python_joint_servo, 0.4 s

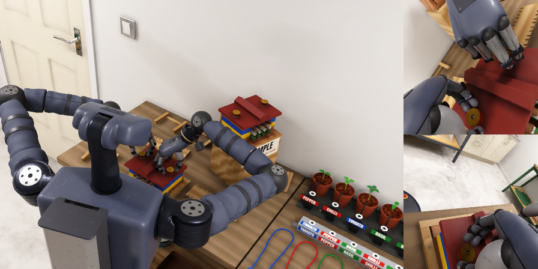R joints 83 37 -77 105 115 -75 -48, 427 -50 110, 0 0 -100, -40 92 0, 31, tips 15 24 124, 24 70 125, 6 70 125, -10 40 66, -22 39 60. L joints 112 45 -111 118 88 -43 23, 477 75 109, 0 0 -100, -59 81 0, 31, tips 14 -24 124, 24 -70 125, 6 -70 126, -10 -41 65, -22 -39 59. Torso joints 626. Base. Camera -672 -394 1153, 78 17 -61, 26 -96 7
right.servo_j([1.457, 0.654, -1.337, 1.825, 2.001, -1.314, -0.846])
right.gripper.move(0.031)
right.move_thumb(0.015, 0.024, 0.124)
right.move_index(0.024, 0.070, 0.125)
right.move_middle(0.006, 0.070, 0.125)
right.move_ring(-0.010, 0.040, 0.066)
right.move_little(-0.022, 0.039, 0.060)
left.servo_j([1.961, 0.784, -1.942, 2.064, 1.534, -0.757, 0.394])
left.gripper.move(0.031)
left.move_thumb(0.014, -0.024, 0.124)
left.move_index(0.024, -0.070, 0.125)
left.move_middle(0.006, -0.070, 0.126)
left.move_ring(-0.010, -0.041, 0.065)
left.move_little(-0.022, -0.039, 0.059)
torso.move(0.626)
base.move(0.000, 0.000, 0.000)

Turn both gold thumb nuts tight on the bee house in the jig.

right.servo_j([1.462, 0.489, -1.326, 1.622, 2.123, -1.634, -1.324])
right.gripper.move(0.025)
right.move_index(0.024, 0.065, 0.125)
right.move_middle(0.006, 0.066, 0.125)
right.move_little(-0.021, 0.039, 0.060)
left.servo_j([1.855, 0.728, -1.775, 2.177, 1.139, -1.137, 1.185])
left.gripper.move(0.015)
left.move_thumb(0.015, -0.033, 0.125)
left.move_index(0.024, -0.060, 0.125)
left.move_middle(0.006, -0.060, 0.126)
left.move_ring(-0.010, -0.040, 0.066)
left.move_little(-0.021, -0.040, 0.059)
torso.move(0.623)
